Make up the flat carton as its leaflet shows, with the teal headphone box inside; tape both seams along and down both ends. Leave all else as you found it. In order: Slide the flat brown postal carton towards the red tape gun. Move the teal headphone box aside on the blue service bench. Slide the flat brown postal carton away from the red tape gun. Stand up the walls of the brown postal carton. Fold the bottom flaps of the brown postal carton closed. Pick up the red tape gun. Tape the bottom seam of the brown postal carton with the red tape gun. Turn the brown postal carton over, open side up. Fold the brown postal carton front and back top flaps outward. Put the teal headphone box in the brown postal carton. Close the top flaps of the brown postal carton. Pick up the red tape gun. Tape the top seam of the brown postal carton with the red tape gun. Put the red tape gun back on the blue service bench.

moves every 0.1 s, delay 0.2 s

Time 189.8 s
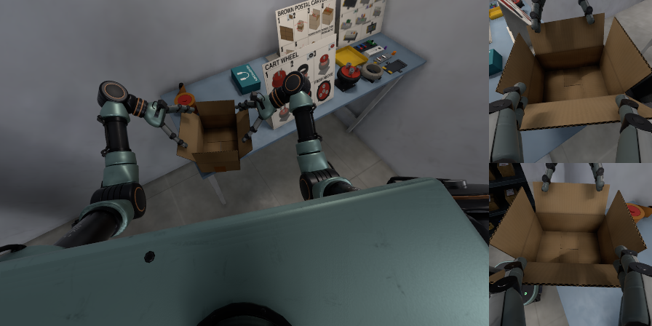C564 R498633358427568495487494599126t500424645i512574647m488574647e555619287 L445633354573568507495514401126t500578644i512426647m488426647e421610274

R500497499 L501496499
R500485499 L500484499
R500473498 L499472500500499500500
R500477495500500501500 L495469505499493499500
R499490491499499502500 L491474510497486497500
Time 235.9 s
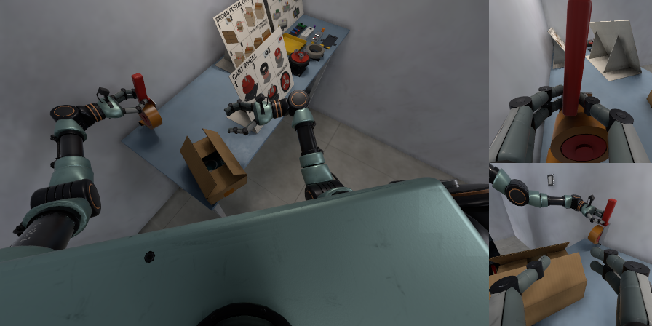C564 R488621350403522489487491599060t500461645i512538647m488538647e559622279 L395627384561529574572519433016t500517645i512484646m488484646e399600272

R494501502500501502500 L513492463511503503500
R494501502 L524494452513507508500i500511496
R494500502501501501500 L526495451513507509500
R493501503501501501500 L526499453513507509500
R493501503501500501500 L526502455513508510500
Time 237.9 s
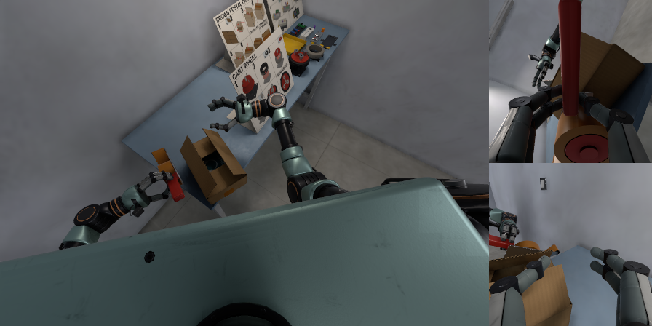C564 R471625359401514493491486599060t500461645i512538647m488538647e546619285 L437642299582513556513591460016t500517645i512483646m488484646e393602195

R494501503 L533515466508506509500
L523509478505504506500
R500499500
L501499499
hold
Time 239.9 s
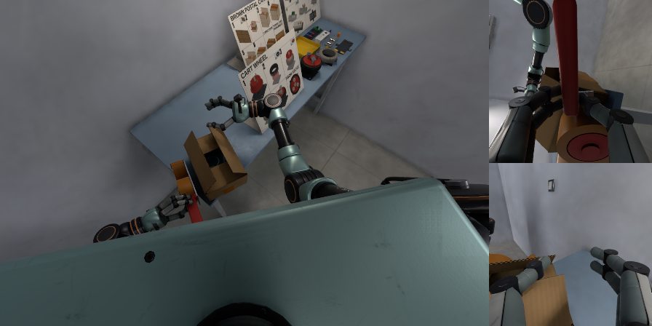C564 R469626361401512494492484598060t500461645i512538647m488538647e544618286 L453650283585518550497596471016t500517645i512483646m488485646e402603186

B490450574
B490452573
B491456567
B491461559
B493469548
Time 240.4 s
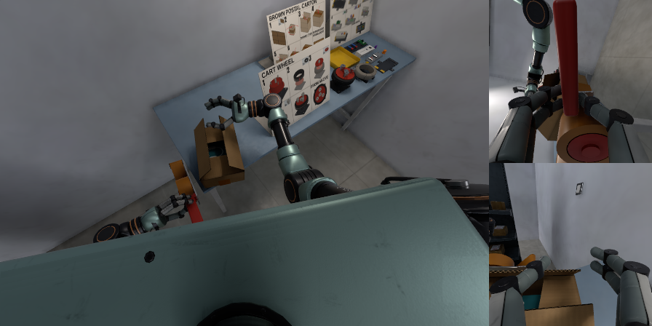C564 R468625361401512494492484598060t500461645i512538647m488538647e543618286 L451649284585518550497596471016t500517645i512483646m488485646e400603187

B494478534
B497488519
hold
hold
hold
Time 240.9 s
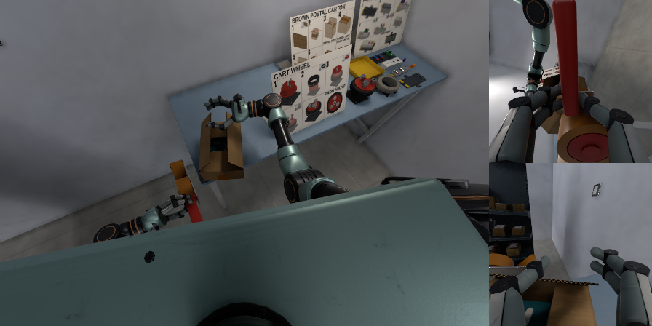C564 R468625361401512494492484598060t500461645i512538647m488538647e543618287 L451649284585518550497596471016t500517645i512483646m488485646e402603184

hold
hold
hold
hold
hold
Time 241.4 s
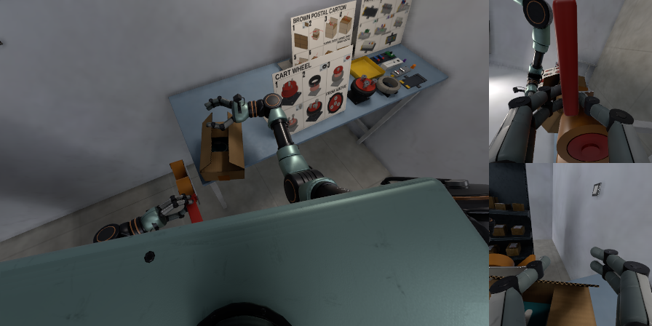C564 R468625361401512494492484598060t500461645i512538647m488538647e544618287 L452649283585518550497596471016t500517645i512483646m488485646e403603183

hold
R499495501500500499500 L507504480503503501500
R499491503499500497500 L513510461505506502500
R500489501499500496500 L518512452505507502500
R502491497499500496500 L520511453505508501500i500514495m500511495
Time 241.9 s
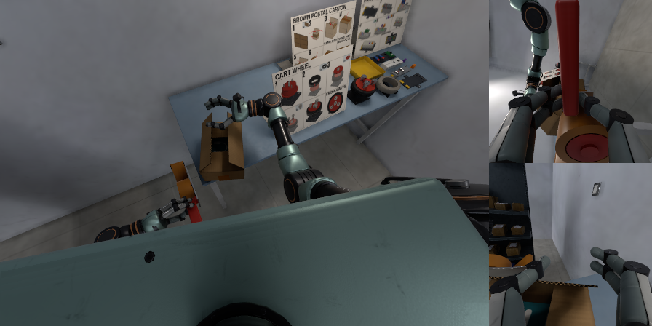C564 R468625361401513494492485598060t500461645i512538647m488538647e544618286 L453651278586517548496596473016t500517645i512483646m488485646e404602182

R500495494 L524511455506509501500
R498498493500500501500 L525511460506510501500
R498501495 L522511475505510500500
R499503498501500502500 L517513488505511498500
R500505500 L514513496505510498500
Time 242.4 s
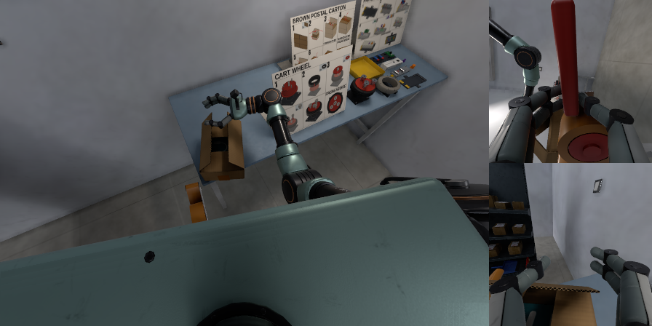C564 R467622360402516494491486599060t500461645i512538647m488538647e542618287 L464658256592515536491598482016t500518645i512483646m488485646e413599173

R501505500500501502500 L516514498505511498500
R503507500500501502500 L527515501505512496500
R504511500501501503500 L536515504506513493500
R505521500501500502500 L528508506504509495500
R506531500 L512502506t500480491i500515495
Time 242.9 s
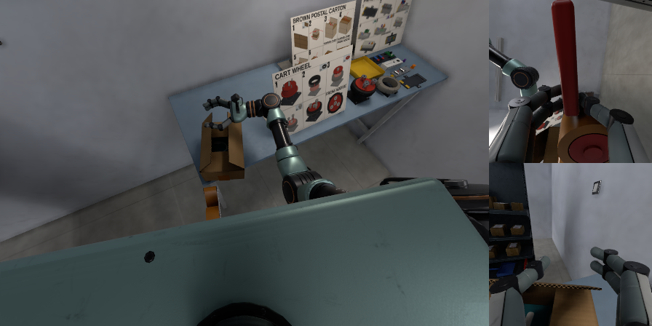C564 R467626360401514495493485599060t500461645i512538647m488538647e543618286 L476666254598506518496600492016t500518645i512483646m488485645e427611181

R506533499 L501499504501501500500
R506530499 L498499503
R507532498 L499499504
R507532499 L500499505
R503528499t500498501 L500499505
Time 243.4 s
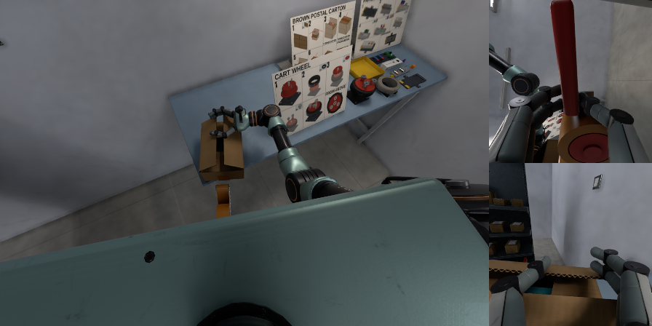C564 R470640361401512495493485599058t500462645i512538647m488538647e545618288 L480667257599502512499600494016t500518645i512482646m488485645e435617188

R500522499 L499499504
R499514498t500498501
R499506498t500498500
hold
Lt500481492m500510497
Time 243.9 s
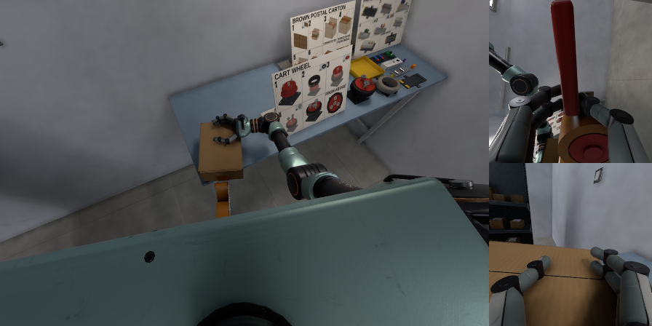C564 R471649361401512494493485599059t500462646i512538647m488538646e545616291 L480667258599502512499600494016t500518645i512482646m488485645e434618190

hold
hold
L499499500
Rt500497500 L499499501
L499499501
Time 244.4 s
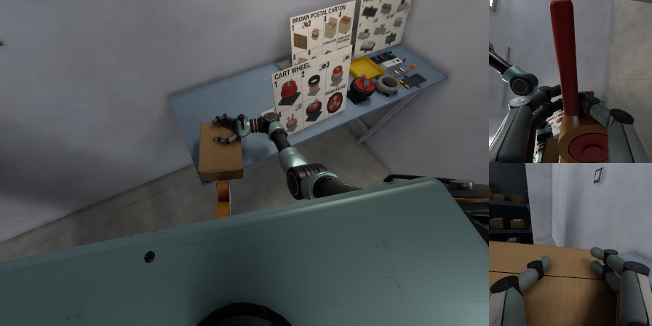C564 R471649361401512494493485599059t500461645i512538647m488538646e545616291 L480667258599502512499600494017t500518645i512482646m488485646e434618190

Lt500482492i500514495m500509496
hold
R500504498
L499499502502501500500
L497499506503501500500
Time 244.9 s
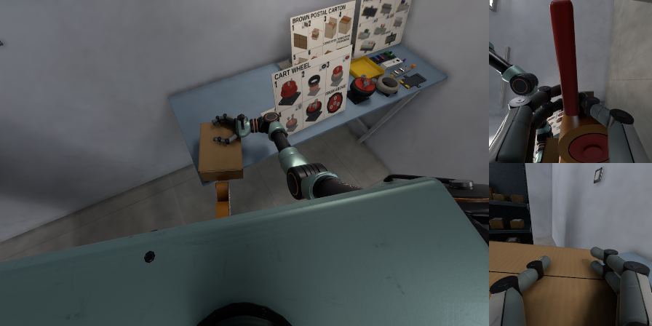C564 R471649361401512495493485599060t500461645i512538647m488538646e545616291 L479667259599502512499600494017t500518645i512482646m488485646e434618190

L497499510504500500500
L498499512
Rt500497501 L499499512
L500499511
Rm500499501 L500498508
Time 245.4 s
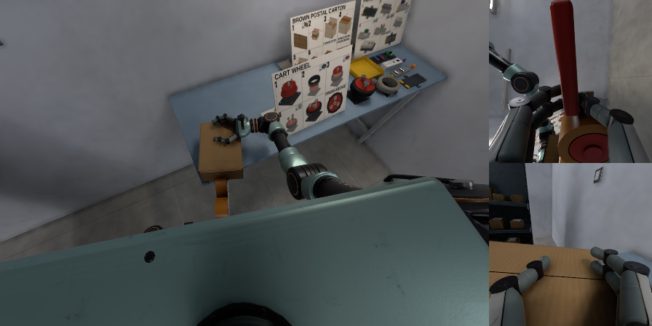C564 R471649361401512495493485599060t500461645i512538647m488538646e545616291 L478667263599502512499600497017t500518645i512482646m488485646e433619193

L500496507501500500500t500481492i500515495
L499492507
Rt500495500 L500486506
L500481505
Rt500493500m500499499 L500478505500499500500
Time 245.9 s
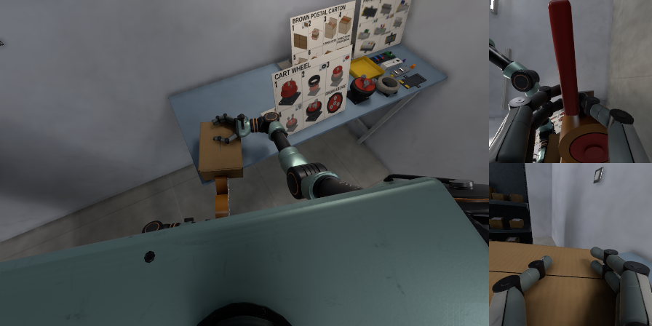C564 R471649362401512495493485599057t500463646i512538647m488538647e545616292 L478666266599502511499600496017t500518645i512482647m488485645e433620196

L500475505499499500500t500482492i500517494m500508498
L500473504498500499500
Rt500492500 L500472504497500499500
L500470504494499499500i500517493m500505498
Rt500492500 L500468504491499499500
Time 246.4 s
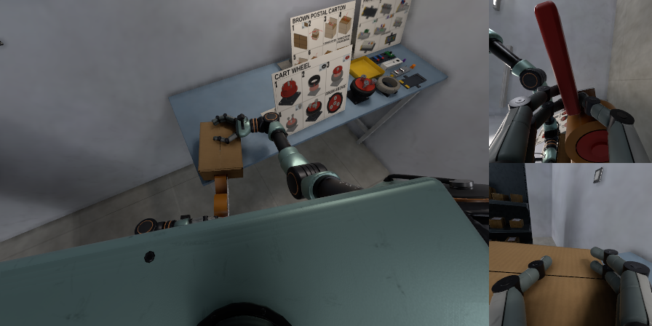C564 R471649362401512495493485599058t500463646i512538647m488538647e545616292 L478654267599502511499600491017t500519645i512481647m488487646e432618191

Rt500491500 L500468505488500499500
L500468507485500499500
L500467509483500498500
Rt500491500 L500467511481499498500
L500467513481500498500
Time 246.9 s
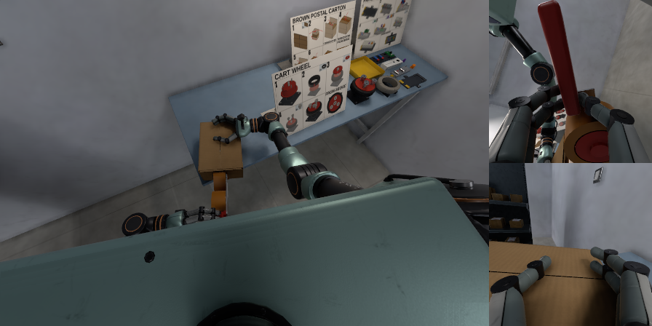C564 R471649361401512495493485599059t500462645i512538647m488537646e545616291 L478639269599504511500595467017t500518645i512481647m488486646e428615187

L499471514483500498500
L499479511487500499500
L500483510490500499500
Rm500501500 L500485509491500499500
Rt500491500 L500485509491499499500
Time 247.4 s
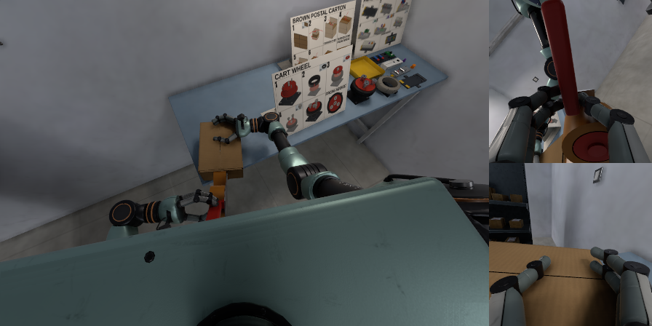C564 R471649361401512495493485599059t500461645i512538647m488537646e545616291 L478625276599505509502580440017t500518645i512482647m488486646e423616191

L500486510491499499500
L500486511491500499500
L499487511490500499500t500480491i500517493m500507497
L499487511490500499500
L500488512491500499500
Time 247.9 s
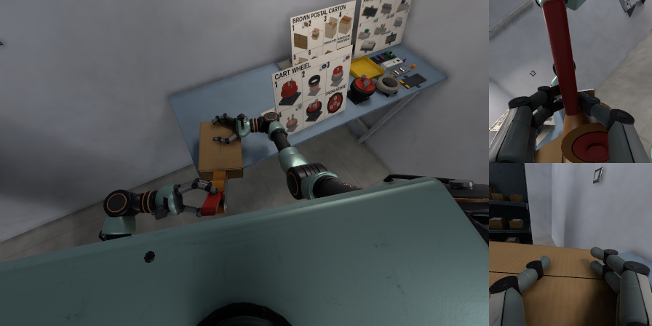C564 R471649361401512495493485599060t500461645i512538647m488538646e545616291 L477618282599505509503567426017t500518645i512482646m488486646e422619196

L500488512491500499500
L499489512490500499500
L499489513490500499500
Rm500501501 L500490514491500499500
L500490514490500499500t500479491i500518493m500509498
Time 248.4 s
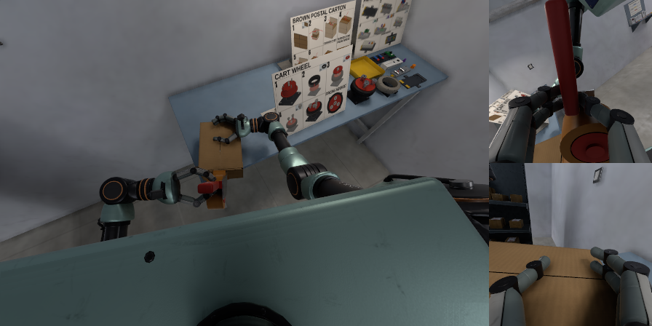C564 R471649361401512495493485599060t500460645i512538647m488538646e545616291 L477613288600505508504552415017t500518645i512482646m488486646e422622204

Rt500492501 L499490514490499500500
L499491514490499500500m500509497
L499492515490500499500t500480491
Rt500493500 L499492515490500499500
L499492515490500499500t500481492i500517493m500508497
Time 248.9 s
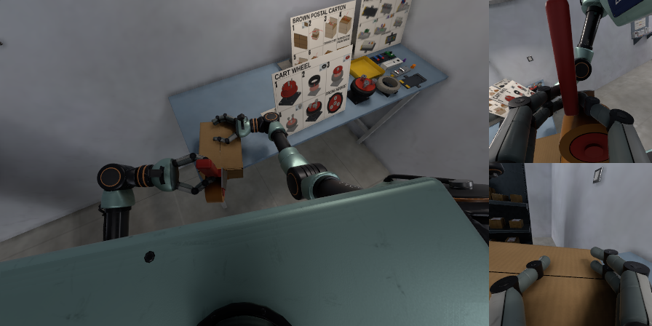C564 R471649361401512495493485599061t500460646i512538647m488539647e545616291 L476608296600506508505535406017t500518645i512482646m488485646e423625214

Rm500500499 L499493515490500499500
L499494516490500499500
L499495516490500499500
L500495516489500499500
L499496522487499500500
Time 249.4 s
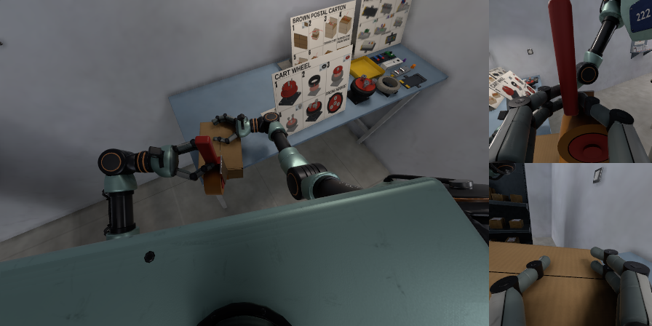C564 R471649361401512495493485599060t500461646i512538647m488539647e545616291 L476605305600505506505517402017t500517645i512482646m488485646e425626225

L497496534484499499500
Rt500493500 L497496539486500499500t500482492
Rm500499500 L498497533493500500500
L498498528
L498499527i500519492
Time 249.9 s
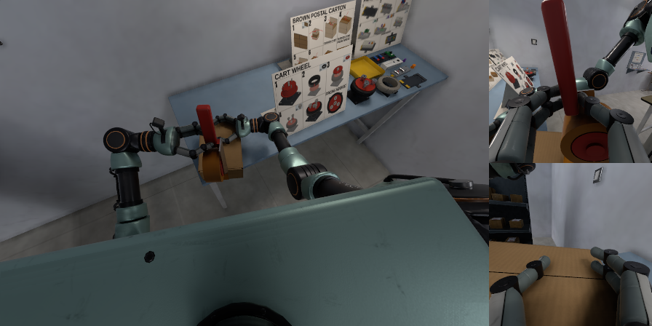C564 R471649361401512495493485599061t500460646i512538647m488539646e545616291 L475604320600505505505493400017t500517645i512481646m488485646e428626241

R502500496t500494500 L498501529
R506492496501500499500 L498501529
R514486497501500497500 L498501526t500481491i500520492m500509497
R525484499501500496500t500503500i500498500m500498500 L498501522
R535488496501499494500t500512499i500494499m500494499 L499501517
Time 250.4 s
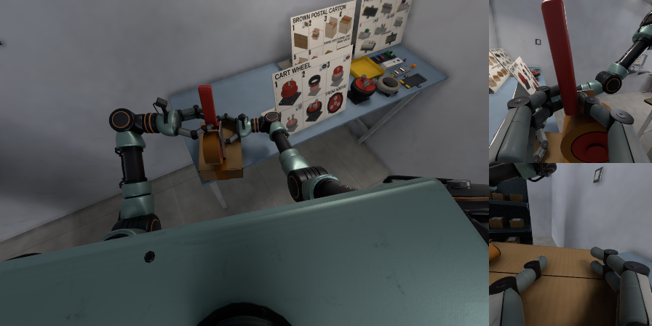C564 R472648360401513495493485599065t500456646i512538647m488538646e546617289 L474603335600505505505492400017t500517645i512481646m488485646e430622256

R541493489501499493500t500519498i500489499m500489499 L500501512t500480491
R540500479500499494500t500501500i500501500m500501500 L500501508
R532506469500499496500t500495501i500505501m500505501 L500501504
R520511470500499497500 L499502501
R508515479500500499500
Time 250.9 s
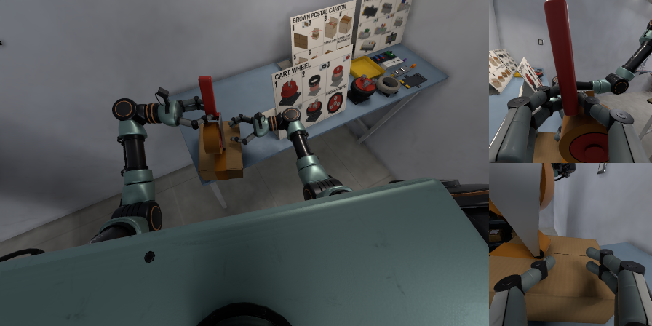C564 R491645354403524494491485598049t500466645i512533646m488533646e558622280 L473603343600505505505492400017t500517645i512481646m488485646e430619264

R502514490t500499500
R500507497 L499502500
hold
Rt500497500
hold
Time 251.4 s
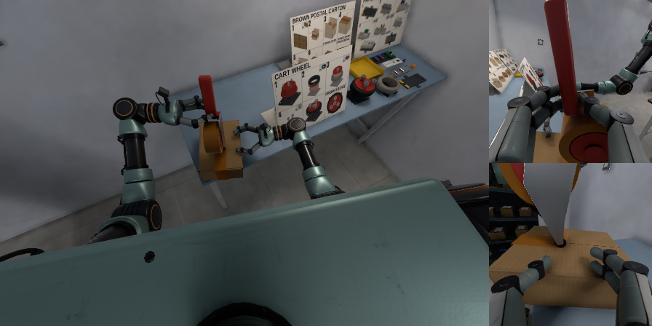C564 R494649347403525494490485598057t500463645i512537647m488538647e563625273 L473603344600505505506493400017t500517645i512481646m488485646e429618265

R500505499t500496500
B500501499
R500505499501499499500t500495501 L500501498500499500500 B500502498
Rm500501500 B501503496
L499502498500499500500 B501504495
R500505499502499498500t500494501 L499502498 B501505494
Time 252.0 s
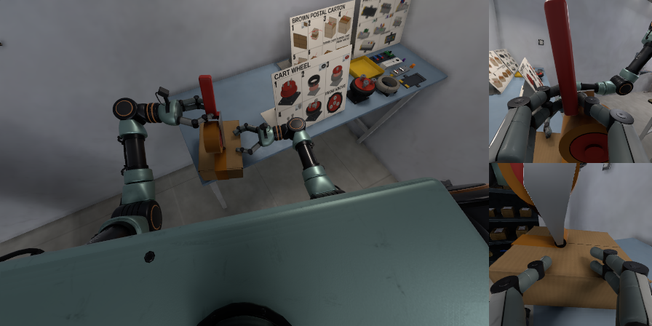C564 R494649347403524493490486598057t500463645i512537647m488538647e562625273 L473603344600505506506492400017t500517645i512481646m488485646e430618265

R499505499502498498500 L499501497500498500500 B501506493
R499505498501498499500 L499501496 B501507492
R499506498501498499500t500494501 L499502497500498500500 B501507491
R499505498501498499500 L499502497501498500500 B502508490
R499505498501498499500t500493500 L499502496501497500500 B502509489
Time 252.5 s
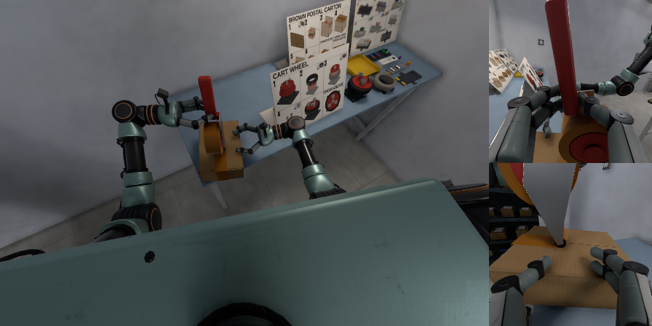C564 R494649347404525491487486598058t500463645i512537647m488538647e562624274 L473603343600505508509492401017t500517645i512481646m488485646e430619263

R499505498501497499500 L499502496500497500500 B502511487
R499505498502497499500t500492500 L498501495500497500500 B502511486
R499505497502497499500m500499500 L499501495500497501500 B503512485
R499505497501497499500 L500502495500497500500 B503512485
R499506497501497499500 L500502496500497500500 B503513484
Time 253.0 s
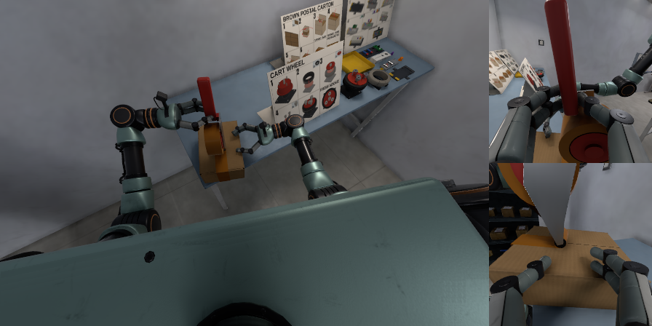C564 R494649347404525487483485597059t500462645i512537647m488538647e562623277 L473603342599505513514493401017t500517645i512481646m488485646e430621259

R499505497501496499500 L499502495500497500500 B503514483
R499505497501496498500t500492501m500501500 L499502494500496500500 B503515482
R499505497501496498500 L499502494500496500500 B503515481
R499505497502496499500 L499502494500496500500 B503515481
R499505497502496500500 L500502494500496501500 B503516481
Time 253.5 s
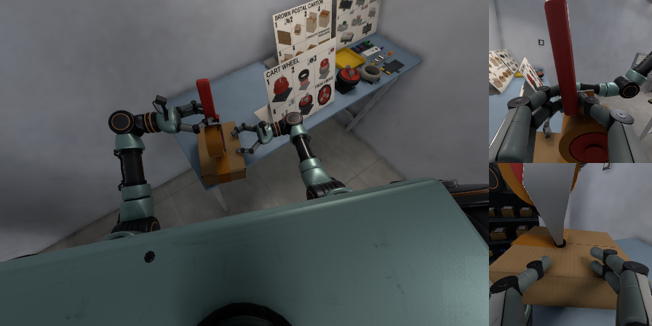C564 R493649346405525481477486596059t500462645i512537647m488538647e561622280 L473603340598505519520492402017t500517645i512481646m488485646e430623254

R499506497501496499500t500491501 L500502494500496501500t500481492 B503516480
R498506496501496499500 L499502494500496500500 B504516479
R498506496501495499500m500499500 L500502494500496500500 B504517479
R499506496501495499500t500491500 L501502494500495500500 B504518479
R499506497502496499500 L499502494500495500500 B503517479
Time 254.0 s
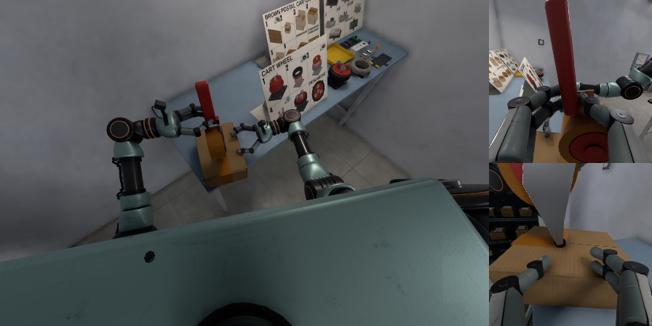C564 R493649346407525474470486594059t500462646i512537647m488538647e559621284 L473603338596505526527492404017t500517645i512481646m488485646e430625248

R498505496502496499500 L499502493500496500500 B504517478
R499506496502495499500 L501502493500496501500 B504518478
R499506496501495500500 L501502495500496501500 B504518479
R499506497501496499500 L500502494500495500500 B503517478
R499506496502496499500 L500502494500495500500 B504517478
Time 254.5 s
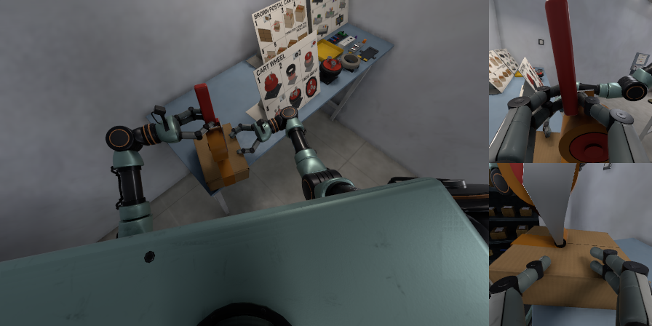C564 R492649345409525466462485591059t500461645i512537647m488538647e557619288 L473603335594505534534492406017t500517645i512481646m488485646e431626242

R499505496502496499500 L501502493501496500500 B504517479
R500506496501495500500t500491501 L502502494501496500500 B504517479
R499506496501495500500 L501502495500496500500 B503517479
R499505496502496499500 L501502494500496501500 B503516480
R500506496502496499500m500501500 L501502494500496501500 B503516480
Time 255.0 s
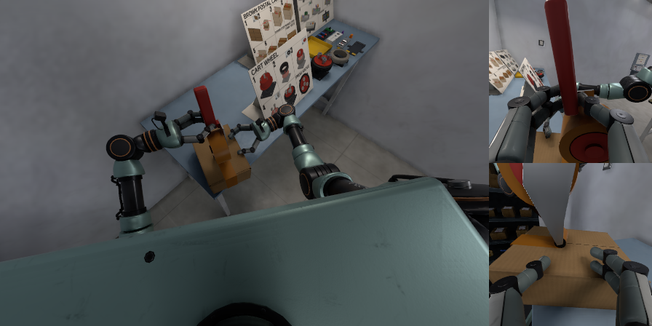C564 R492649344412525459455486588060t500461645i512537647m488538647e555617291 L474603333591505541542493409017t500517645i512481646m488485646e432627235

R499506496502496500500 L501502494500496500500 B503516481
R500506496501496500500t500491501 L501502495500496500500 B503515482
R499506496501496499500t500492501 L501502495500496500500 B503514482
R499505496502497500500 L501502495500497501500 B503514483
R500505496502497500500 L502502495500497501500 B503514483
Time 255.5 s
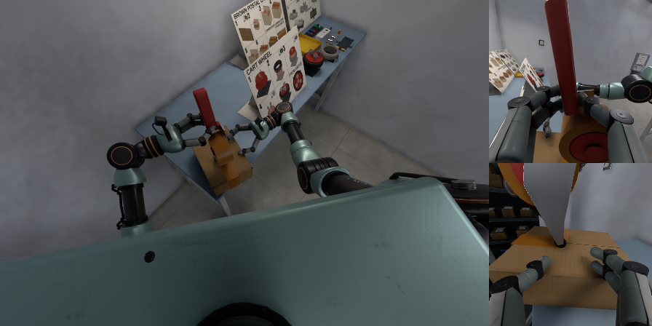C564 R492649343415525453449486585059t500461645i512537647m488538647e554615295 L474603331588505548548493413017t500517645i512481646m488485646e434628230

R499506496502497500500 L501502495500497500500 B503513484
R499506496502497500500t500492500 L501502495500497500500 B503512485
R499506496501497500500 L501502496500497500500t500482493 B502511486
L501502496500497501500 B502510487
R500505496502498500500 L501502496500498501500 B502510488
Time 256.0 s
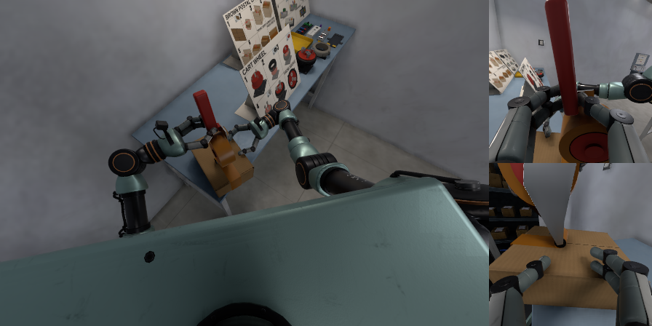C564 R492649343418525448444485581060t500461645i512537647m488538647e552613298 L475603329585505553553492415017t500517645i512481646m488485646e437628225

R500505496502498500500 L501502496500498500500 B502509489
R499505497502498500500t500492501m500499500 L501502497500498500500 B502508490
R499505497502498500500 L501502497500498501500 B501507491
Rt500493501 L501502497t500483493i500518492m500508497 B501506492
R500506497501499500500 L501502497500499500500 B501505494
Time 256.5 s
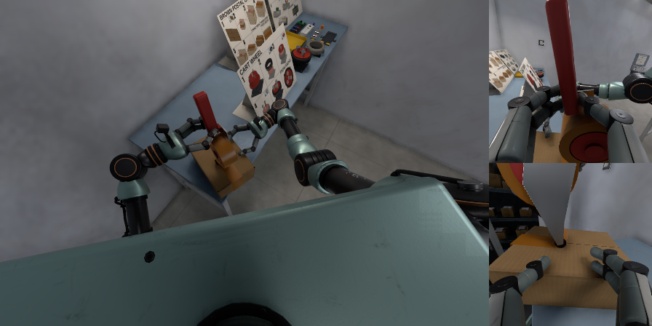C564 R492649342420525445441486579060t500461645i512537647m488538647e551611300 L475603328583505556556492418017t500517645i512482646m488485646e440628222

R500506497501499500500 L501502497500499500500 B501504495
R500505497502499500500 Li500518493 B501504496
Rt500494501 L500502499500499501500 B501503497
hold
hold
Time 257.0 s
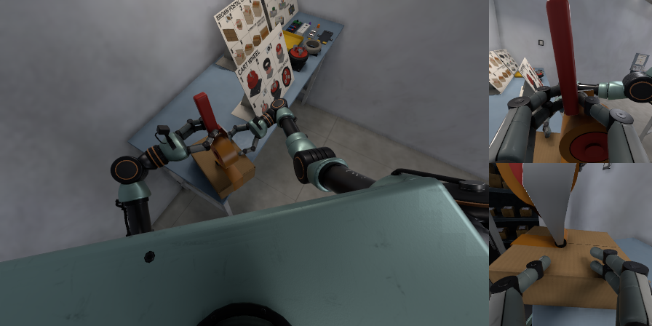C564 R492649342422525443439486578059t500461645i512537647m488538647e550610301 L475603328582505558558492419017t500517645i512482646m488485646e441628221

Rt500494500
hold
hold
hold
R500502500500500500500 L494500508503499503500
R500504500 L487501517506498506500
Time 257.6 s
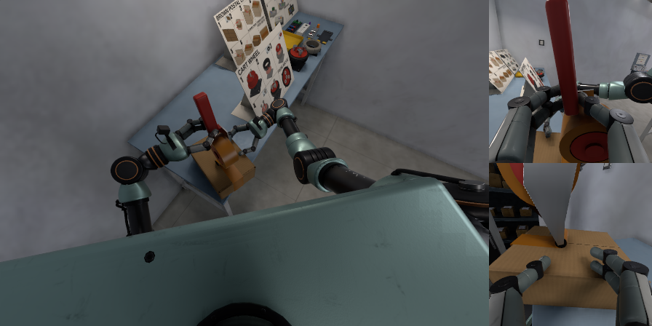C564 R492649342422525443439486578059t500461645i512537647m488538647e550610301 L475603328581505558558492419017t500517645i512482646m488485646e441628220

L482502524
Rt500496501 L479502525500499501500
Rm500501500 L478500527
R500503498t500497501 L478499528498500498500i500514494m500511497
R499498496 L478500530497500497500
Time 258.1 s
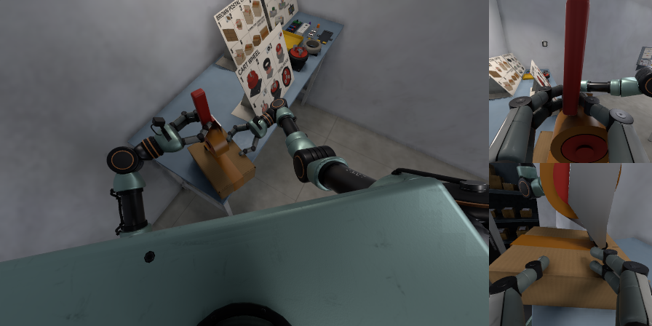C564 R492649342422524443439487578061t500459645i512537647m488537647e550609301 L469604337580506560560499420016t500517645i512484645m488483646e432628228

R495492492t500498500 L478500530496499497500
R485491483m500501500 L479501527496499497500
R477495475502500501500t500502500 L481497523496500497500
R479502476t500503500 L482498520495500496500
R487506485501500500500 L482499521494499495500
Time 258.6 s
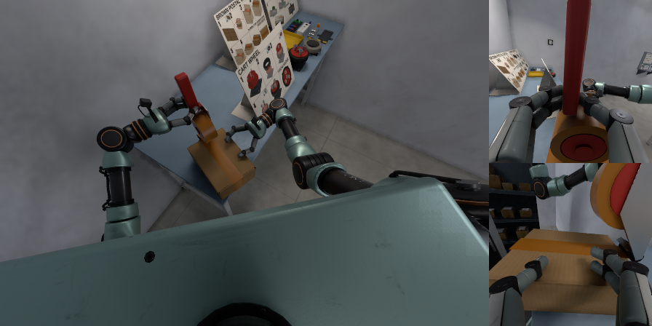C564 R489647338422525443439486578063t500457646i512537647m488538647e549613295 L457604352580506560560492420016t500517645i512484645m488483647e421624241

R495509493 L480502526491499493500t500485493i500513494
R500510498 L479504531488500491500
R501509499t500501500 L478508531486500491500
L478512530487499491500
L480518526487499491500t500483493i500514495m500513495
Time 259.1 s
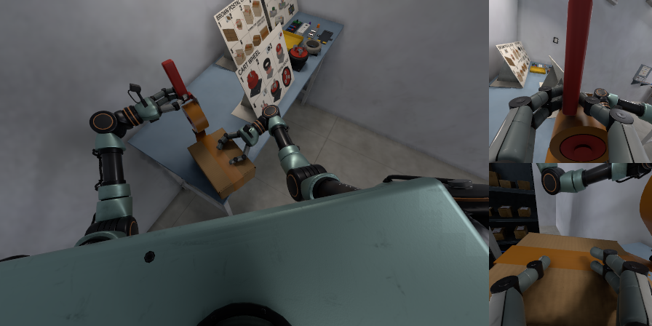C564 R483649333422525443439485578060t500460646i512537647m488538647e545616290 L446606366581506559558474423016t500517645i512484645m488483647e416619256

Rm500499500 L483524521487500491500
L487526516487500491500
L490523512487500490500
L494514507486499490500
L497505502485499489500
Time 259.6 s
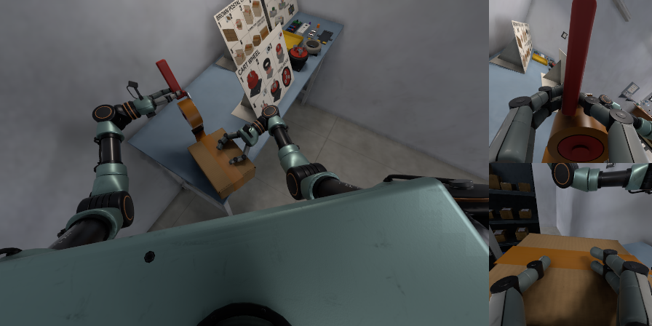C564 R482649333422525442438487578060t500461646i512537647m488538647e545616291 L437616379582506557551448431016t500517645i512484645m488482647e413611270

Rt500501500 L499500500484498489500m500515494
L500498499483498489500
Rm500499500 L500498499483499489500
L499499499483499488500
L499499500483499488500
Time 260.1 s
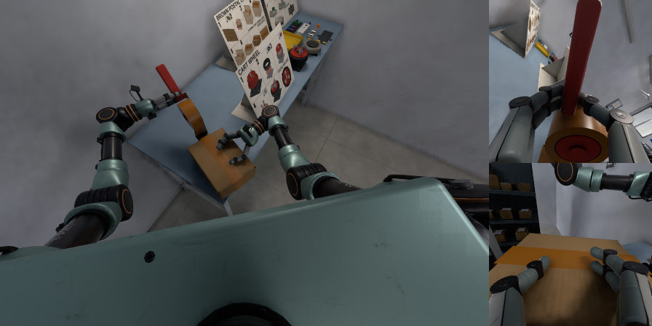C564 R482649333422525442438487578060t500461646i512537647m488538647e545616291 L435620381582505557540423450016t500517645i512484645m488482647e413609273

L499499499483499488500t500483493m500517494
L500499499484499488500
L500499499485499489500t500482492m500521492
Rt500501500 L501499499489500492500
Lm500522492
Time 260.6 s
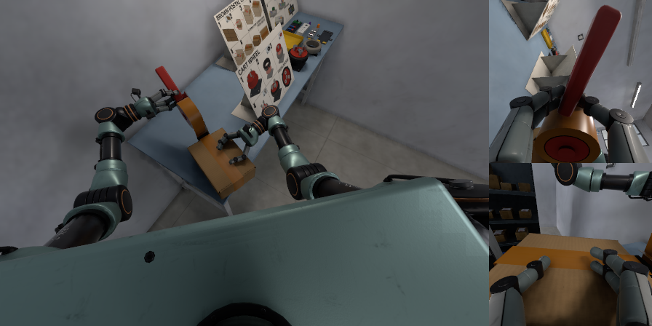C564 R483649333422525442438487578060t500461645i512537647m488538647e545616291 L434620380582505557523406476018t500517645i512485645m488478648e413609272

Lm500524492
Lt500480491i500513494m500525491
Lm500526491
L502500499495500496500m500525491
L502500499492500494500
L502505499492500494500
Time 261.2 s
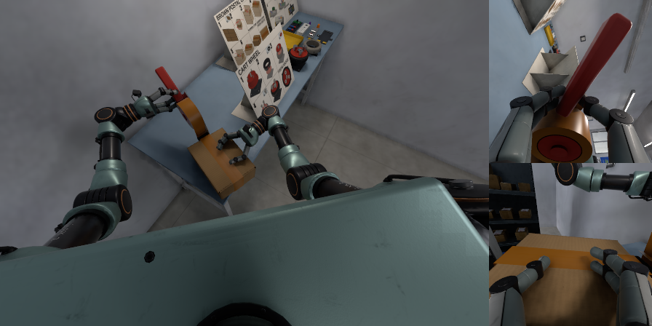C564 R483649332422525442438487578060t500460645i512537647m488538646e545616291 L434620380582505557518403483019t500517645i512485645m488476648e413609272

Rt500502500 L502511498
L503515498t500479490m500528490
L503515498i500514495
L503516498t500478490
L503517498
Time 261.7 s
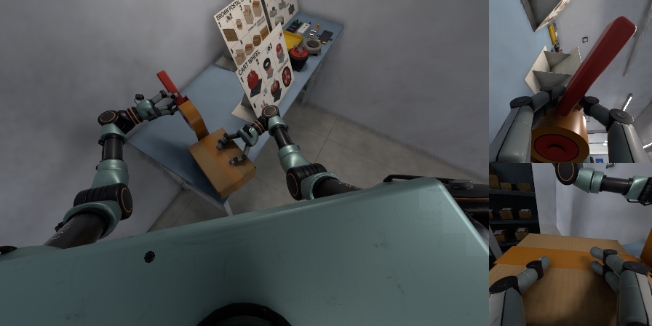C564 R483649332422525442438487578060t500460645i512537647m488538646e545616290 L434625380582505557514402488020t500517645i512486645m488474648e413608273

L503514498i500514494
L503510498
L503505498t500479491i500513495
Rt500503501 L504501497498501498500
L507495493503501502500
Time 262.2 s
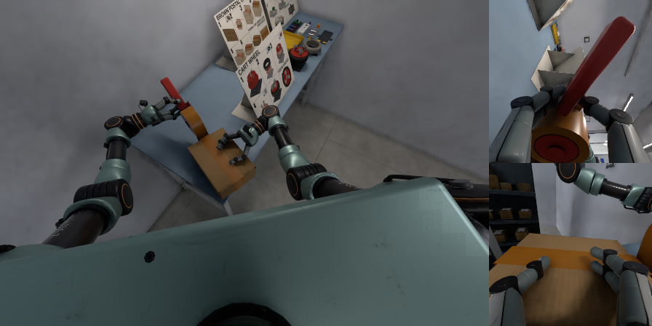C564 R483649332422525442438487578060t500460645i512537647m488538646e545616290 L434631380582505557514402488020t500517645i512486646m488474648e414607275

L510490489509500507500
Rt500503500 L512488485512500509500t500481491i500512495m500527490
L512487484514500510500m500528490
L513487484515500510500t500482492m500528489
L511489486514500509500m500530488
